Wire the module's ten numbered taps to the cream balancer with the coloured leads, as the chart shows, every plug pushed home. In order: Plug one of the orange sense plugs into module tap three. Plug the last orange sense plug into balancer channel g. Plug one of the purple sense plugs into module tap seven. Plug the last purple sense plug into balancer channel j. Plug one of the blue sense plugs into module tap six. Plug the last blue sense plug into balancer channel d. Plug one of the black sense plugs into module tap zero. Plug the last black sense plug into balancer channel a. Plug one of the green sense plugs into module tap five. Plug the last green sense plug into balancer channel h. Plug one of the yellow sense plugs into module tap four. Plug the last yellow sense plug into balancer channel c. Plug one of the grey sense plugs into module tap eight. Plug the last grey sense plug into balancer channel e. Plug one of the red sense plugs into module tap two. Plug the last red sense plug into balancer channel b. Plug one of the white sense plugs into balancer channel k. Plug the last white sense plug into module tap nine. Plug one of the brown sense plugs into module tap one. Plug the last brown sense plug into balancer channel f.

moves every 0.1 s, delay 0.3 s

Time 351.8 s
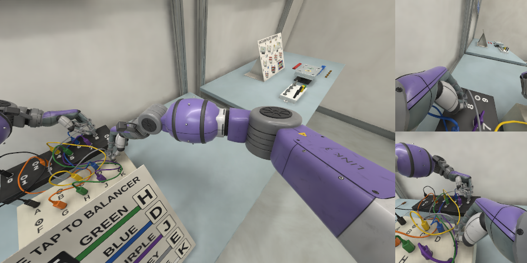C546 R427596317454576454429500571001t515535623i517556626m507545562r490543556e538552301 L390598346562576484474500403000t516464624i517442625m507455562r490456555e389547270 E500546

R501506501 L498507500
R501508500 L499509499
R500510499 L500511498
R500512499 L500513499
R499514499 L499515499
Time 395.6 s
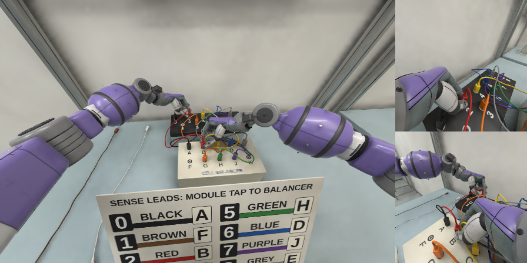C546 R506596330447577464443499582000t516536624i517558625m507545563r489543556e601558277 L488598374559576473458501409000t516464624i517443626m506455563r490457556e425555296 E500546

R500514499 L500516499
R500512500 L500514499
hold
hold
R501505500 L500505500
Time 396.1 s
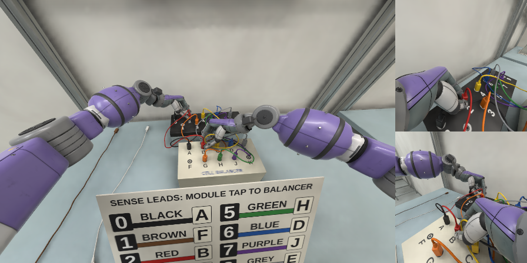C546 R506597330447577464443499582000t517537624i517558625m507545563r489543556e601559277 L488600374559576474458501409000t517464624i517443626m506455563r490457556e425556296 E500546

R501501500t501526489i504474488m500500499e502495501 L500500500
R501500500t500518493i502481492m500499502r501499502 L500499501t501481493i503520491m500500502r500501502
Rt499504498i500495498m499500504r501497506 Lt500495498i500505497m500500504r500503506
Rt499494500i499505500m499497508r500499507 L500500500t499505500i498494499m500501506r500501507
Rt499492501i499507501m500499508r500499506 Lt499507501i496492500m500502508r500501506
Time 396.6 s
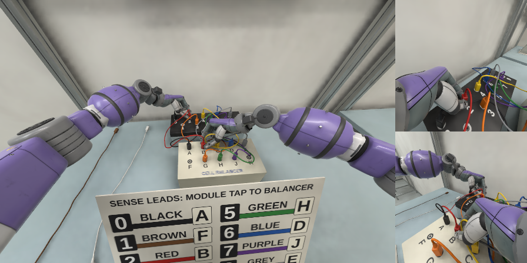C546 R506597329447577464443499582000t516536624i516558625m507545563r489543556e601558277 L488599373559576473458500409001t516464624i517443626m506455563r490457556e425556295 E500546

Rt499492501m500500506r500499505 Lt499507501i497492500m500503505r500501505
Rt500496500i500503500m500501503 Lt499505501i498496501m500501504
Rt500499500m500500502 Lt500503500i500499500
R500500500t500499500i500501500m500500501 L499500500t500504500i500499500
R501495501 L498496501m500499501
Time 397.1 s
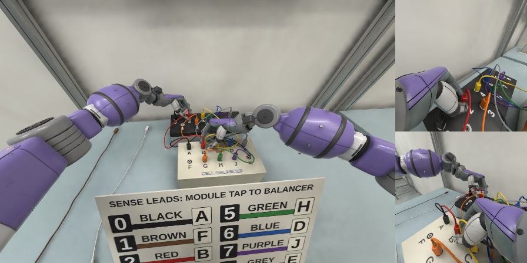C546 R506597329447577464443500582011t515528624i515565626m506543573r490540565e601557277 L488599373558577473458500409011t515471625i515435625m506457573r490460565e425555295 E500546

R504489503 L495489502
R507480505 L492480503t499500500
R509472506 L490472504t500498500i500501500
R509462506 L491463505t500497500
R509457506t500498500i500502500 L490456505
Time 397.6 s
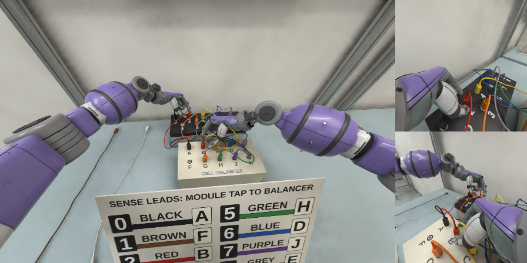C546 R507594330447577464443500582013t515527624i515567626m506543574r490540566e602556277 L486596374558577473458500409016t515476625i515433625m507457574r490460566e424554296 E500546

R509456505499501500500 L490456503501501501500
R510460504499503500500 L489460502503503503500e494475502
R513469502500506500500 L486469500507505506500
R516480500500509500500 L482479498511507508500
R517486498500511501500 L481486497513508509500
